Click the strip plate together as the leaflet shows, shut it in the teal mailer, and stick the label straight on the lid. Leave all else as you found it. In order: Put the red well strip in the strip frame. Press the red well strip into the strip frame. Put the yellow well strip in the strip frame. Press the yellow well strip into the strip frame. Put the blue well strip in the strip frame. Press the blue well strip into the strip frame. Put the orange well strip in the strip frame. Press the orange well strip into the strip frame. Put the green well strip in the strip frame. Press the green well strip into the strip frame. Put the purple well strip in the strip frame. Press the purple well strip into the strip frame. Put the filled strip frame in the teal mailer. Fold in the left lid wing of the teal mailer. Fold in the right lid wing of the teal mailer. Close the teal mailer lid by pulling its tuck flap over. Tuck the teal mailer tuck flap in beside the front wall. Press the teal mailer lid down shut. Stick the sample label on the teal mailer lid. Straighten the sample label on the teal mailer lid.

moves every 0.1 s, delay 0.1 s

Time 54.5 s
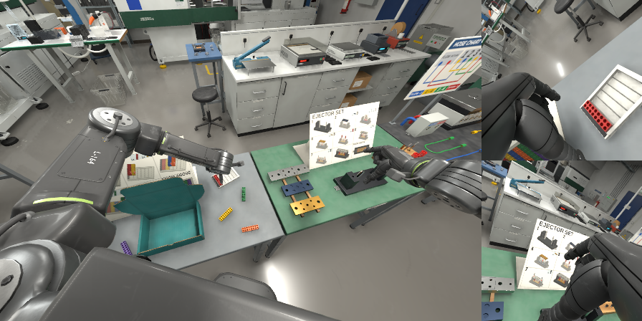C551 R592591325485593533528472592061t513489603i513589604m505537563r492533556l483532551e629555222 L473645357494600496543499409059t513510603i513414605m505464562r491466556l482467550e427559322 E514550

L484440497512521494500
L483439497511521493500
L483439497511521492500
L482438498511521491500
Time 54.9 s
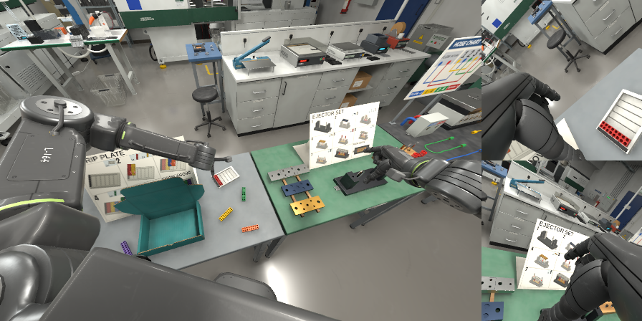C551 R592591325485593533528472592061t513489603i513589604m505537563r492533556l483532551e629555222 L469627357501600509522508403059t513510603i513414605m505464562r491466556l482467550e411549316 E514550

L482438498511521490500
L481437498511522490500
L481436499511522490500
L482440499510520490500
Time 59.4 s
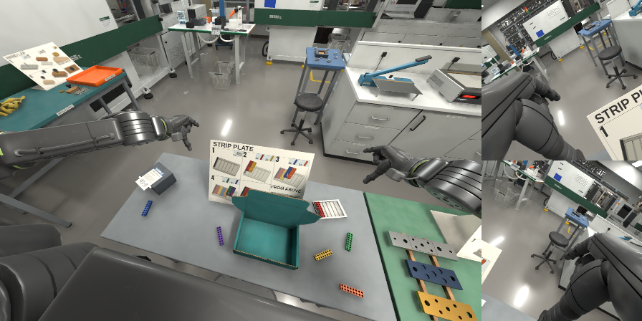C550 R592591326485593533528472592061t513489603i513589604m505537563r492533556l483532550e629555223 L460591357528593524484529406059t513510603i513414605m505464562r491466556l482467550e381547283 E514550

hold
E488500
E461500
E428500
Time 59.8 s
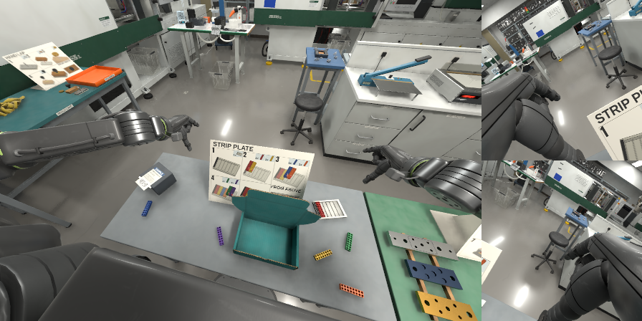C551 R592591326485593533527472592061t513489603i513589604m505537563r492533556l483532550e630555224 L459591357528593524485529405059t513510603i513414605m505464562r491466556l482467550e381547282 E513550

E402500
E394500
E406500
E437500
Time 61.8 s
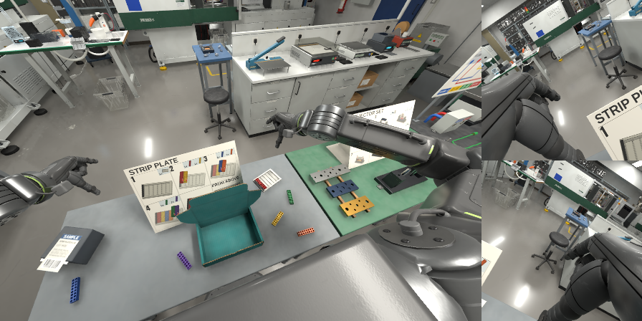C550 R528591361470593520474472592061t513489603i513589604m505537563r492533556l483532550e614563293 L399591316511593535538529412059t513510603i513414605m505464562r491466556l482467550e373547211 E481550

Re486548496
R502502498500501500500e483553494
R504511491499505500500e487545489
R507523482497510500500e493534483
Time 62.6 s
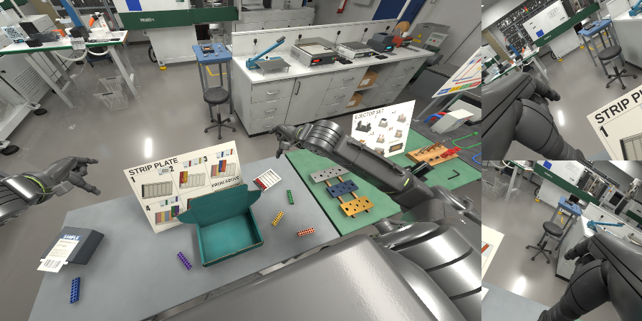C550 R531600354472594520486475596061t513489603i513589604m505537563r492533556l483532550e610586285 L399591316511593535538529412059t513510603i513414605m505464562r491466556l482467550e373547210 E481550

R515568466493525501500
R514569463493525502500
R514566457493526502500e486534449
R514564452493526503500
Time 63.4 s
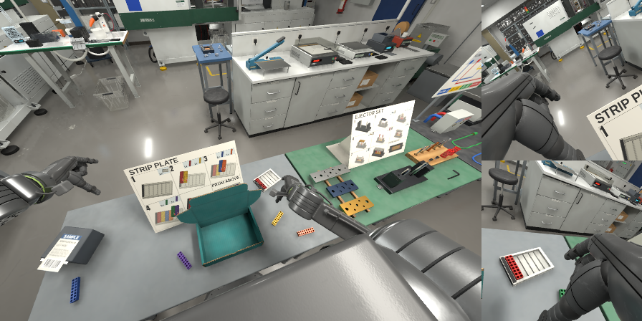C550 R540639330477595519539491592061t513489603i513589604m505537563r492533556l483532550e603605255 L399591316511593535538529412059t513510603i513414605m505464562r491466556l482467550e373547211 E481550

R512557464494522503500e459520437
R510548470495519503500e454518441
R507533479e464512458
Re478506476
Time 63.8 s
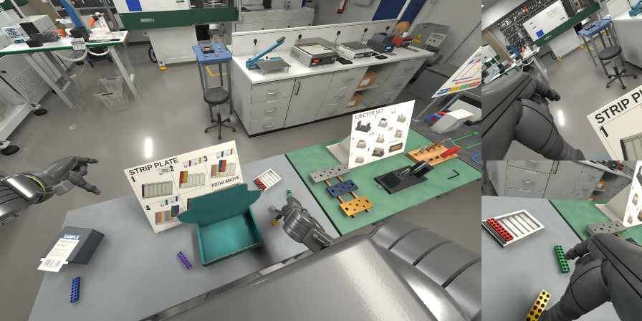C550 R544657319478596518560498580061t513489603i513589604m505537563r492533556l483532550e592611237 L399591316511593535538529412059t513510603i513414605m505464562r491466556l482467550e373547211 E481550

hold
hold
R501501499500501500500
hold
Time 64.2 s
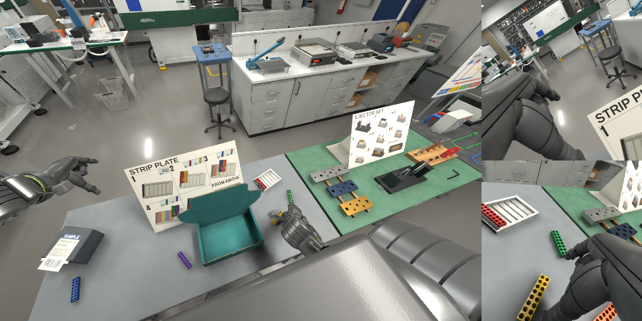C550 R545662316478596518564500577061t513489603i513589604m505537563r492533556l483532550e587612231 L399591316511593535538529412059t513510603i513414605m505464562r491466556l482467550e373547211 E481550

hold
R498512501500500500500
R496524503500499500500
R494531505
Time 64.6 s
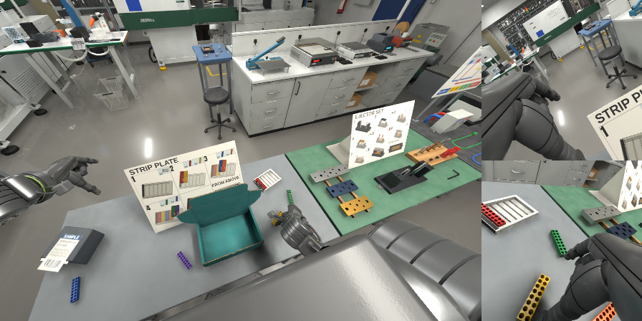C550 R544662316478596518565500576061t513489603i513589604m505537563r492533556l483532550e586613231 L399591316511593535538529412059t513510603i513414605m505464562r491466556l482467550e373547211 E481550

R494531505500499500500
R495527504e492507508
R496523503
R497515501
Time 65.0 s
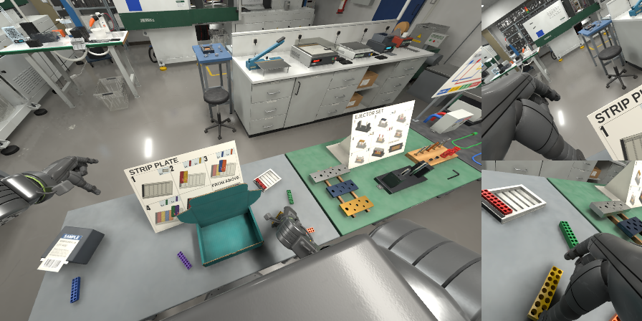C550 R542672317478596518564500577061t513489603i513589604m505537563r492533556l483532550e583615232 L399591316511593535538529412059t513510603i513414605m505464562r491466556l482467550e373547211 E481550

R499508500
R500503500
hold
hold
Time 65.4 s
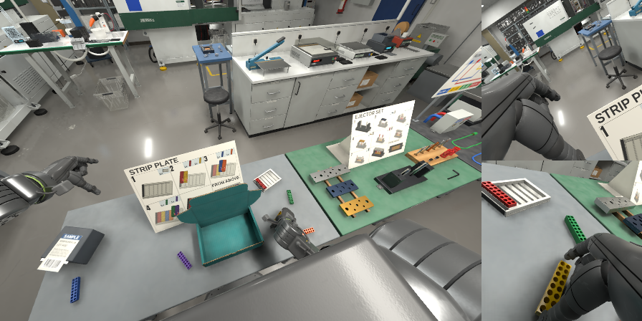C550 R542675318478596518564500577061t513489603i513589604m505537563r492533556l483532550e582616233 L399591316511593535538529412059t513510603i513414605m505464562r491466556l482467550e373547211 E481550

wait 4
R501500500
hold
hold
R503500498500499500500
R504500497
R504500497500498500500
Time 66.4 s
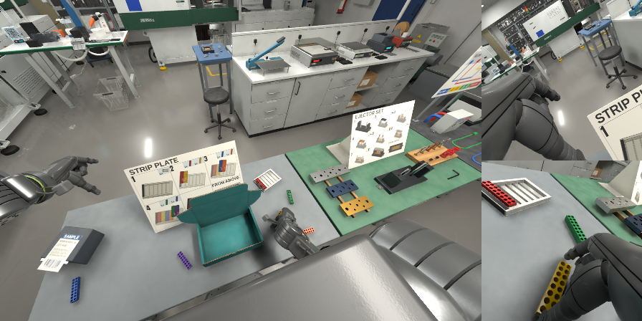C550 R542676318478596518564500577061t513489603i513589604m505537563r492533556l483532550e582616234 L399591316511593535538529412059t513510603i513414605m505464562r491466556l482467550e373547211 E481550

hold
hold
hold
Rt500503501i500497501
Rt500505501i500495501
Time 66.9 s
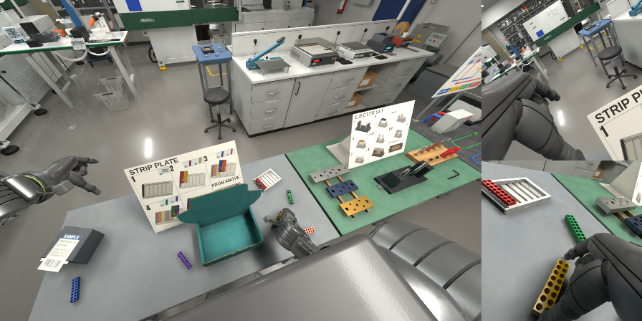C550 R542676318478596518563500578059t513491604i513587604m505537563r492533556l483532550e583616233 L399591316511593535538529412059t513510603i513414605m505464562r491466556l482467550e373547211 E481550

hold
Rt500505501i500495501
Rt500506500i500494500
Ri500494500
Rt500504500i500496500
Rt500503501i500496501l500501499
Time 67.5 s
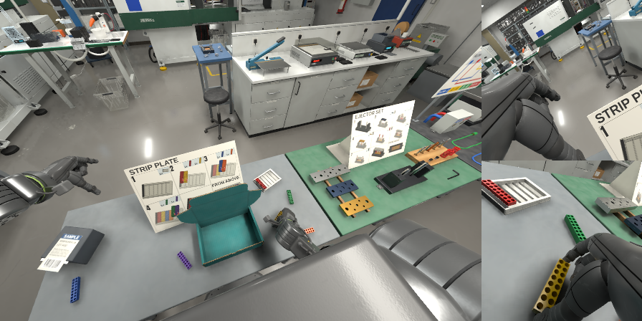C550 R542676318478596518563500578048t513498604i513580605m505537563r492533556l483532550e583616233 L399591316511593535538529412059t513510603i513414605m505464562r491466556l482467550e373547211 E481550

Rt500509502i500491502m500500498r500501498
Rt500516501i500485501m500500497r500500497l500500498
Rt500516501i500485501l500500498
Rm500500497r500500498
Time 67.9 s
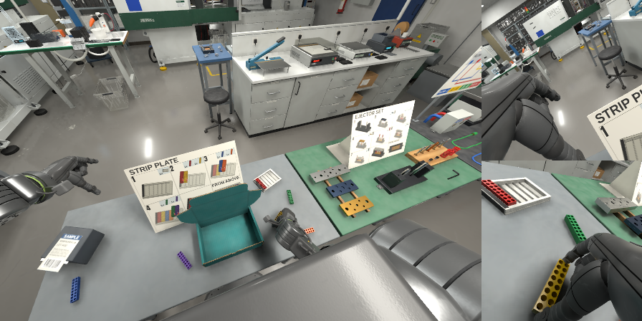C550 R542676318478596518563500578046t513499605i513578606m505537560r492534553l482533549e583616233 L399591316511593535538529412059t513510603i513414605m505464562r491466556l482467550e373547211 E481550

Rr500500498l501500498
Ri501485501m500500497r500500498
R501498500r500500498l501500498
R501490500
R501480501500499501500m500500498r499500498l500500498
R500471507501493502500
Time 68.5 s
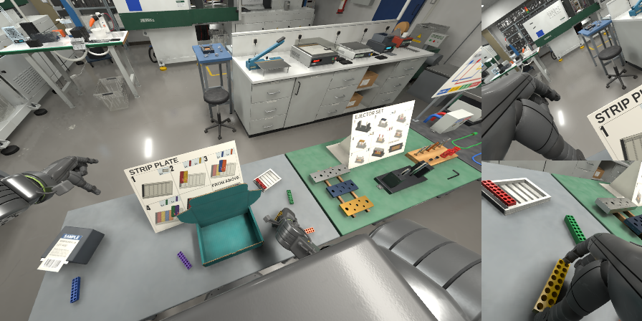C550 R542675318478596518563500578046t512499605i513578606m505537557r492533550l483533546e583616233 L399591316511593535538529412059t513510603i513414605m505464562r491466556l482467550e373547211 E481550

R499465514501487502500
R498463520502481503500m501500498r500501499l500501499e536485527
R498462525502477504500
R497464527502475504500
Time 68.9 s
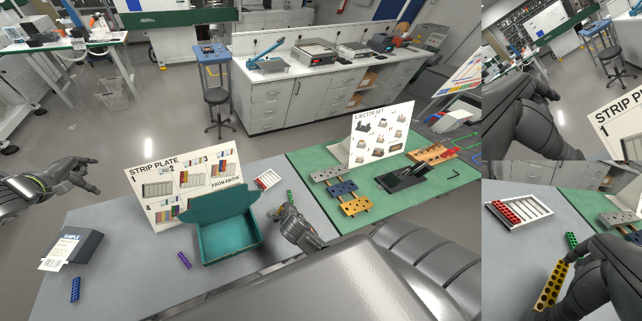C550 R542666321475595516554500584046t512499605i513578606m505537555r492533549l482533545e590613237 L399591316511593535538529412059t513510603i513414605m505464562r491466556l482467550e373547211 E481550

R497465529502474505500m500501499r500501499l500501499
R496469532501474505500
R496474534501473505500
R495480538501473505500
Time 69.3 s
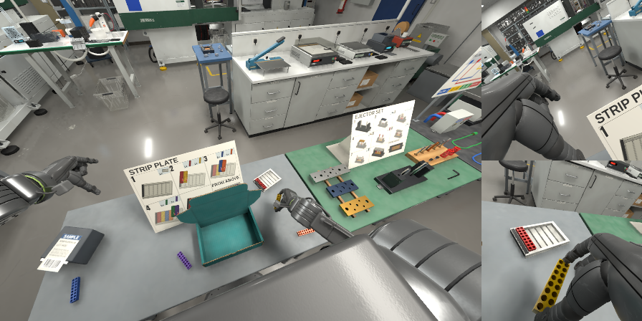C550 R540655329467594510530500595046t512499605i513578606m506538553r492535548l482534543e602606249 L399591316511593535538529412059t513510603i513414605m505464562r491466556l482467550e373547211 E481550

R495485540501473505500t501515501r500501499
R495492543500474505500
R495498544500474505500
R496504544500474505500
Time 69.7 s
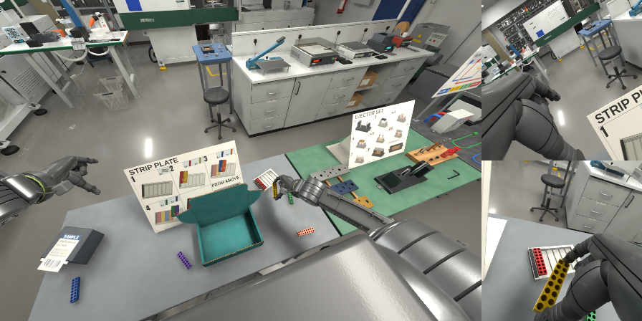C550 R538650341461592500502501600046t513499605i513578606m506538553r492535547l482535543e609596267 L399591316511593535538529412059t513510603i513414605m505464562r491466556l482467550e373547211 E481550

R497509543500475505500
R498515541500475505500
R499520541500476505500
R499525540500475505500
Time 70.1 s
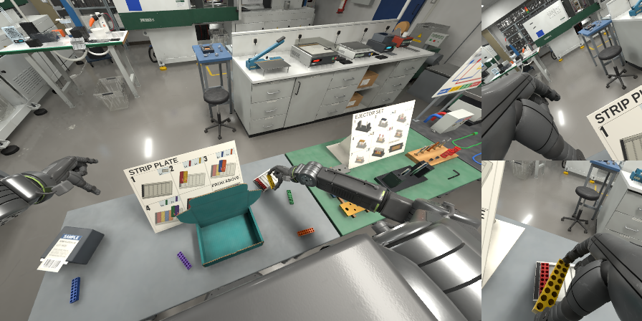C550 R536653353459590487474502596046t513499605i513578606m506538553r492536547l482535543e608589284 L399591316511593535538529412059t513510603i513414605m505464562r491466556l482467550e373547211 E481550

R497527538500475505500
R495525531500477505500
R493521524500480504500
R494514515500487503500
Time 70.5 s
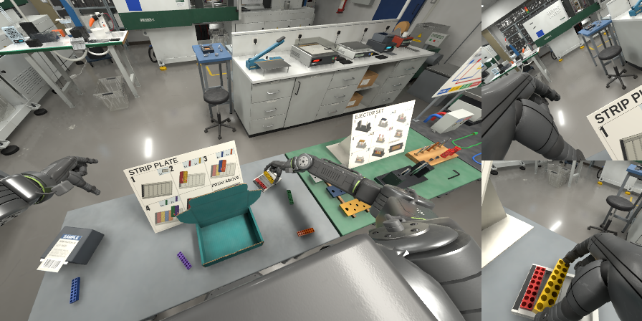C551 R535662364459588475450502587046t513499605i513578606m506538553r492536547l482535543e597595294 L399591316511593535538529412059t513510603i513414605m505464562r491466556l482467550e373547210 E481550

hold
hold
R500500499501499500500
hold
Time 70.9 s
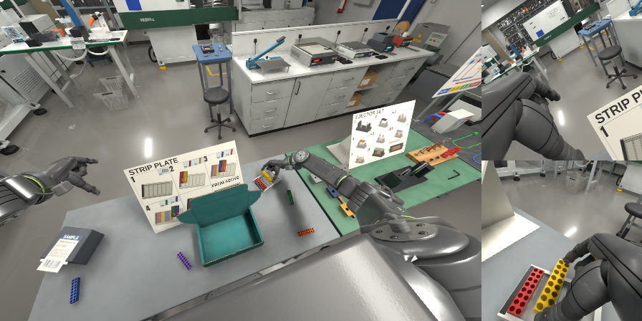C551 R534665368460587470440501580046t513499605i513578606m506538553r492536547l482535543e589599299 L399591316511593535538529412059t513510603i513414605m505464562r491466556l482467550e373547210 E481550

hold
hold
R495507495501499500500
R491514492501498499500
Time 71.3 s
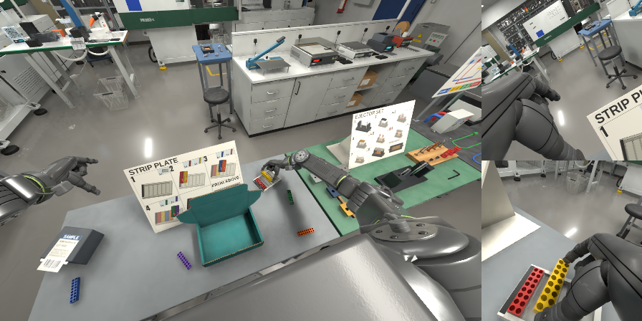C551 R534665368460587470440500580046t513499605i513578606m506538553r492536547l482535543e589599299 L399591316511593535538529412059t513510603i513414605m505464562r491466556l482467550e373547210 E481550

R491517491
R494515494
R497511496
R499509498
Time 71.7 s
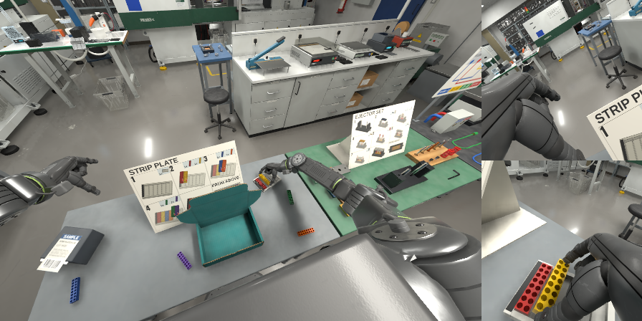C550 R532670366461587470439500579046t513499605i513578606m506538553r492536547l482535543e586601298 L399591316511593535538529412059t513510603i513414605m505464562r491466556l482467550e373547210 E481550

R499508498
R499507498
R499506498
R500505498
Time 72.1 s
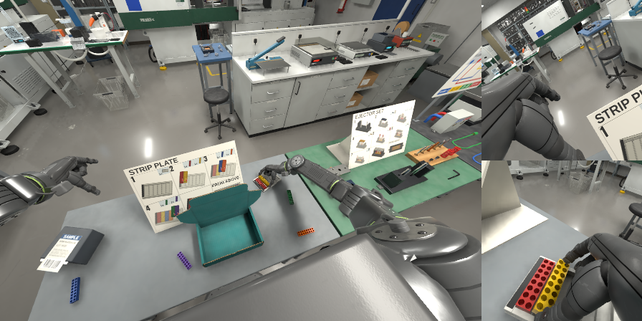C551 R531673366461587470439500579046t513499605i513578606m506538553r492536547l482535543e585602298 L399591316511593535538529412059t513510603i513414605m505464562r491466556l482467550e373547210 E481550

R501504499
R502502500
hold
R502500500
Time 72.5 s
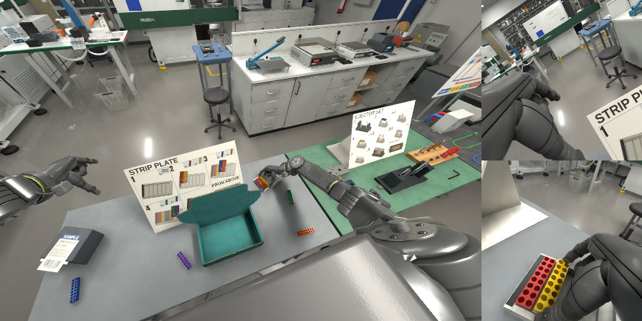C550 R531674366461587470439500579046t513499605i513579606m506538553r492536547l482535543e584603298 L399591316511593535538529412059t513510603i513414605m505464562r491466556l482467550e373547210 E481550

hold
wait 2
Rt500507501i500493501
Rt499500500i500499500
Rt500499500i500501500
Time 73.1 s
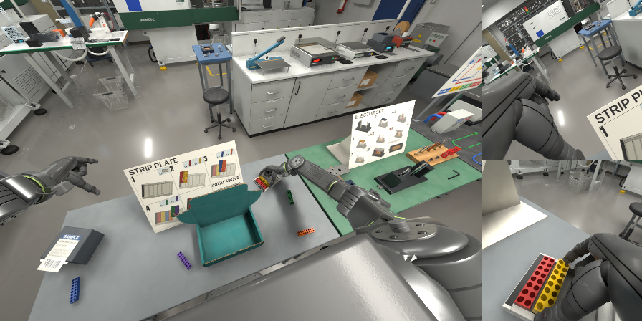C550 R532674366462587470439500579047t513499605i513579606m506538553r492536547l482535543e583603298 L399591316511593535538529412059t513510603i513414605m505464562r491466556l482467550e373547210 E481550

Rt500499500i500502500
Rt500498500i500502500
Rt500498500i500502500
Rt500493498i500507498m500499503r500500502l500500501
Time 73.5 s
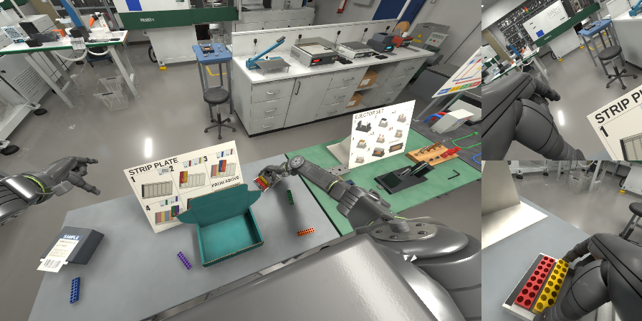C550 R532674366462587470439500579051t513496605i513582606m506538553r492536547l482535543e583603298 L399591316511593535538529412059t513510603i513414605m505464562r491466556l482467550e373547210 E481550

Rm500499506r500499503l500499504
Rt500495499m500498506r500498506
Rm500500505r500499505l500499502
Ri500501500m500500504r500500503l500500501
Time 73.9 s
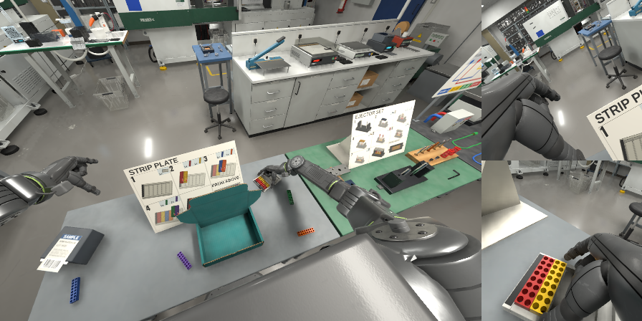C551 R532674366462587470439500579060t513490603i513588604m506536559r492534551l482534547e583603298 L399591316511593535538529412059t513510603i513414605m505464562r491466556l482467550e373547210 E481550

Rr500500502l500500501
Rr500500502
Rl500500501
Rl501499503
hold
R500497499502500497500
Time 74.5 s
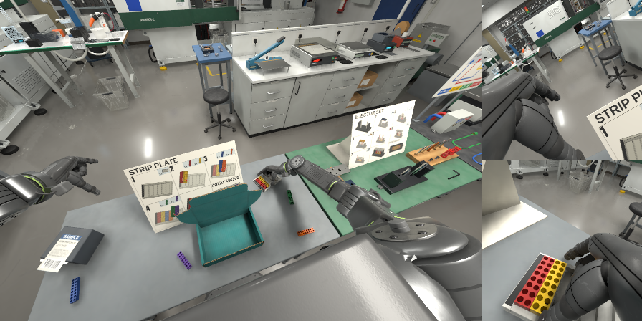C550 R532674366462587470439500579060t513490603i513589604m506536562r492534555l482533548e583603298 L399591316511593535538529412059t513510603i513414605m505464562r491466556l482467550e373547210 E481550

R500493499507500492500
R500489496510499487500
R503487491511499485500
R508487482507498486500
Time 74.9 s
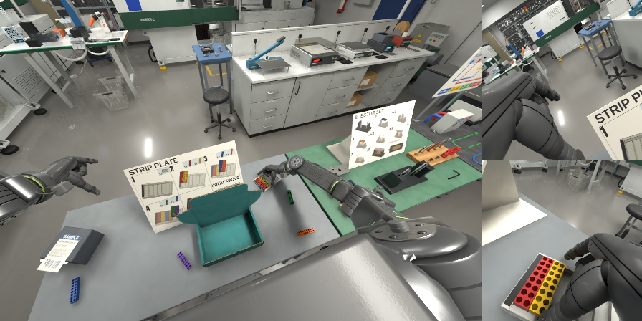C551 R532673366467591475439500579060t513490603i513589604m506536562r492534555l482533550e587601298 L399591316511593535538529412059t513510603i513414605m505464562r491466556l482467550e373547210 E481550

R515488472502498489500
R518493470498497493500
R515501474496498496500
R510510483
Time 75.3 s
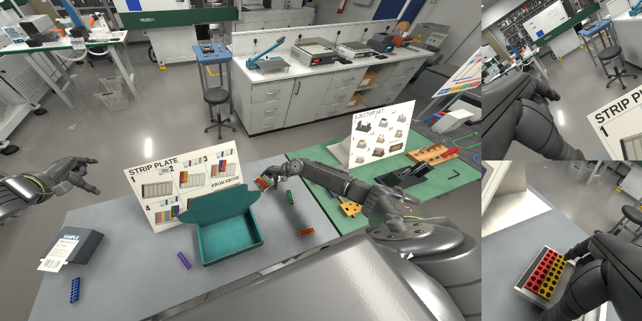C550 R536670360481596479437504578060t513490603i513589604m506536562r492534555l482533550e596595295 L399591316511593535538529412059t513510603i513414605m505464562r491466556l482467550e373547210 E481550

R505516490
R502518495
R501516498
R501513498
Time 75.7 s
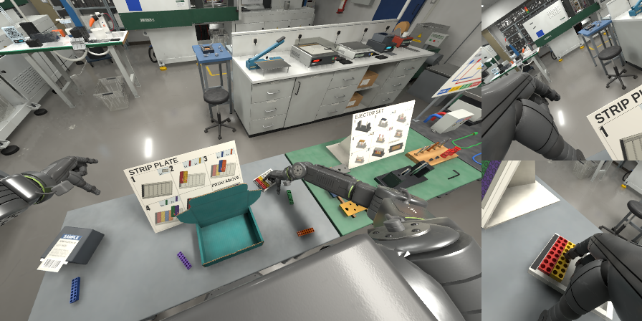C550 R538672356482596477437507577061t513490603i513590604m506536562r492534555l482533550e597596294 L399591316511593535538529412059t513510603i513414605m505464562r491466556l482467550e373547211 E481550

R500506498
R500495499497499498500e504492505
R500481500i499496501e510484506
R500475500i499496501e511482505
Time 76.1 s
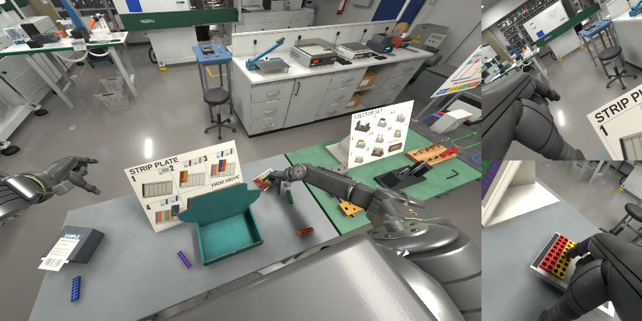C550 R538673357481596478437505577061t513490603i513591603m506536562r492534555l482533550e597596294 L399591316511593535538529412059t513510603i513414605m505464562r491466556l482467550e373547212 E481550

R500477499
Ri500501500
hold
hold
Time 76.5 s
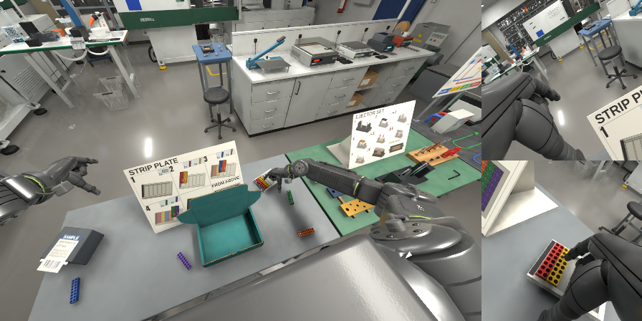C551 R538667355482595476436508577060t513490603i512588604m506536562r492534555l482533550e600591294 L399591316511593535538529412059t513510603i513414605m505464562r491466556l482467550e373547210 E481550

hold
hold
hold
R501487498
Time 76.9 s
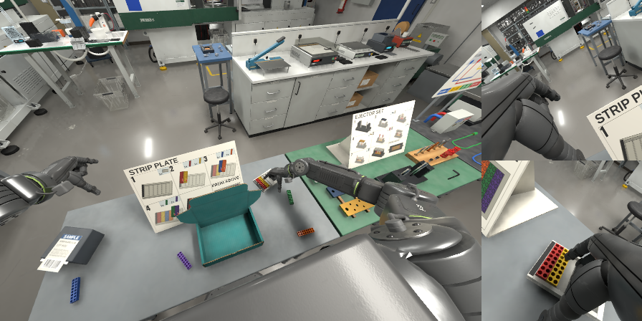C551 R538667356482595476436508577060t513490603i513589604m506536562r492534555l482533550e600591294 L399591316511593535538529412059t513510603i513414605m505464562r491466556l482467550e373547210 E481550

R501473498
R500456499
R500444499
R500437499
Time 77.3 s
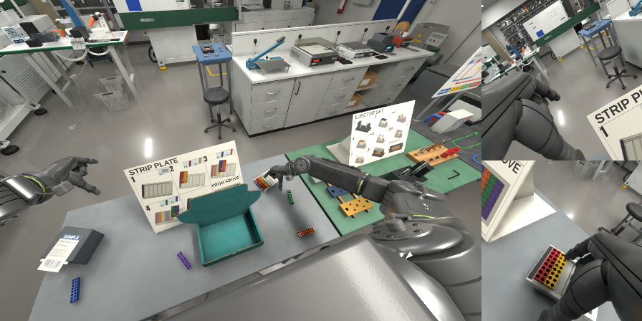C550 R538661356483595476436508577060t513490603i513589604m506536562r492534555l482533550e603588294 L399591316511593535538529412059t513510603i513414605m505464562r491466556l482467550e373547210 E481550

R500433499
R500432499
R500431499
R501431499
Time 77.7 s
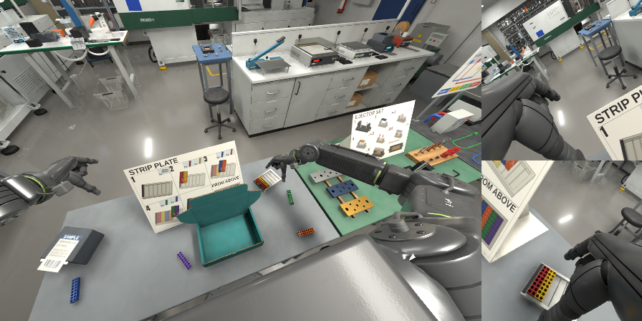C550 R538641356483596476437508577060t513490603i513589604m506536562r492534555l482533550e608578294 L399591316511593535538529412059t513510603i513414605m505464562r491466556l482467550e373547210 E481550

R501431499
R501431498
R500432498
R500439498
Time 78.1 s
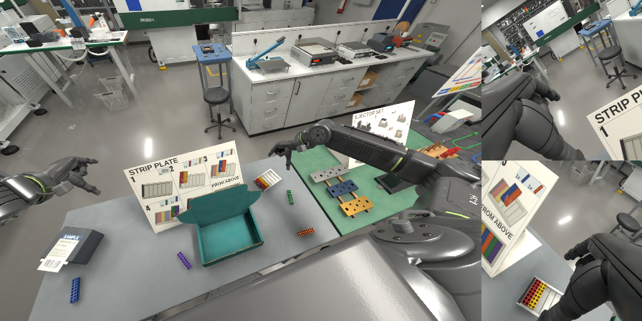C550 R538620356483596476437508577060t513490603i513589604m506536562r492534555l482533550e612569294 L399591316511593535538529412059t513510603i513414605m505464562r491466556l482467550e373547210 E481550

R500449498
R500465499
hold
hold
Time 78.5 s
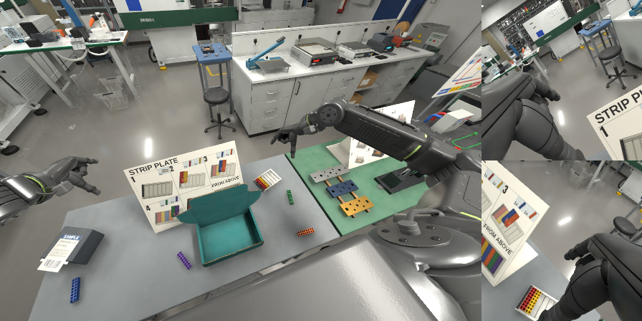C550 R538604356483596476436508577060t513490603i513589604m506536562r492534555l482533550e613564295 L399591316511593535538529412059t513510603i513414605m505464562r491466556l482467550e373547211 E481550

R500497499500500500500
hold
hold
B500501501
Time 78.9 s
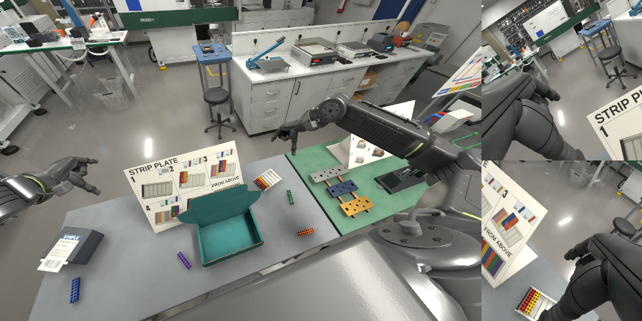C550 R538602356483595476436508577060t513490603i513589604m506536562r492534555l482533550e613564295 L399591316511593535538529412059t513510603i513414605m505464562r491466556l482467550e373547210 E481550

B498505508
B494514520
B489525535
B485535549
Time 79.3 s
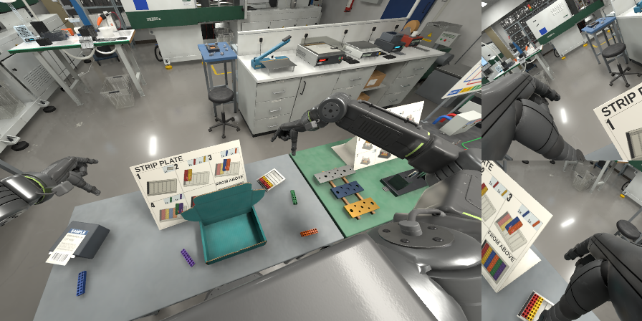C551 R537602355482595475436508577060t513490603i513589604m506536562r492534555l482533550e613564293 L399591315510593534537528412059t513510603i513414605m505464562r491466556l482467550e372547211 E481550

B481543561
B478549569
B476552574
B475553575
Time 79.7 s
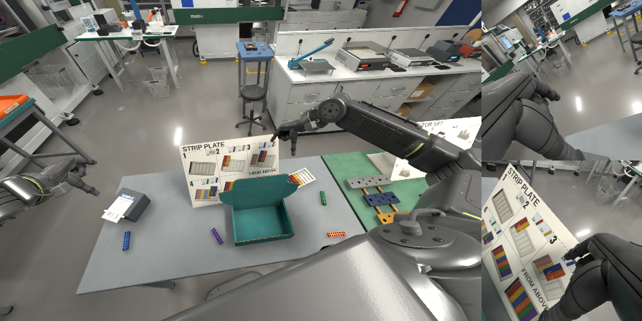C551 R538602355483595476436508577060t513490603i513589604m506536562r492534555l482533550e618564293 L399591315511593535538529412059t513510603i513414605m505464562r491466556l482467550e376547215 E481550

B476552573
R503500498 B478548569
B480542561
B484535550
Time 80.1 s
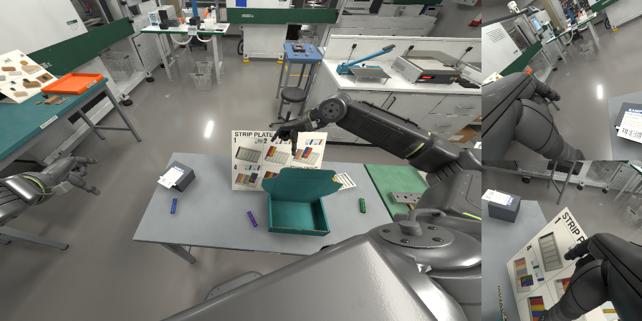C550 R539601356483596476436508577060t513490603i513589604m506536562r492534555l482533550e618564294 L400591316511593535538529412059t513510603i513414605m505464562r491466556l482467550e376547215 E481550

B489526537
B494515522
hold
hold
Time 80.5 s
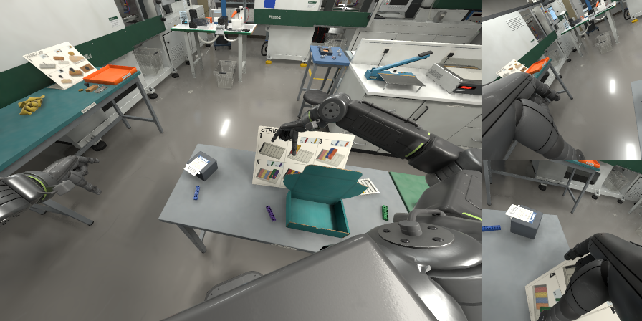C550 R539601356483596476436508577060t513490603i513589604m506536562r492534555l482533550e615564296 L400591317511593535538529412059t513510603i513414605m505464562r491466556l482467550e375547213 E481550

hold
hold
hold
R486504495501503500500
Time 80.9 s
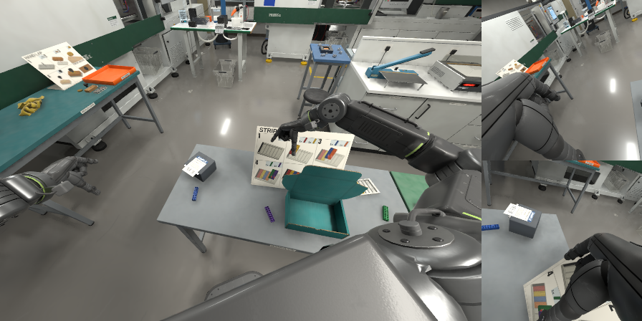C551 R538602355483595476436508577060t513490603i513589604m506536562r492534555l482533550e612564294 L399591316511593535538529412059t513510603i513414605m505464562r491466556l482467550e372547210 E481550

R474512496501506501500
R459522496500509501500
R448528496501512502500
R439531494501514502500
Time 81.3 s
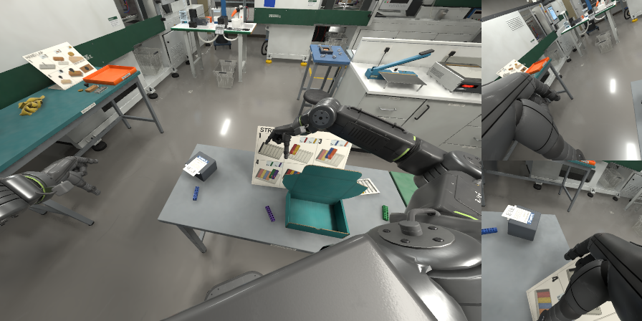C550 R531606355481595477441508581060t513490603i513589604m506536562r492534555l482533550e611568297 L399591316511593535538529412059t513510603i513414605m505464562r491466556l482467550e373547211 E481550

R435532492501515502500
R433533491502515502500
R434535491502515502500
R435537491502515502500
